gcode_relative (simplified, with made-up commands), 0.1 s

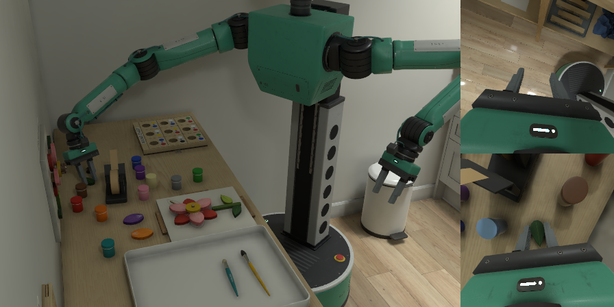R 747 -372 15, 1 35 -94, 100 -1 0, 29. L 295 513 123, 39 -14 -91, -34 -94 0, 56. Base. Camera 1549 1015 936, -66 -59 -47, -67 74 1

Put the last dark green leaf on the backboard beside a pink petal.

T1 G91 G1 X0.0 Y0.5 Z7.9 A0.0 B0.0 C0.0 S19.2
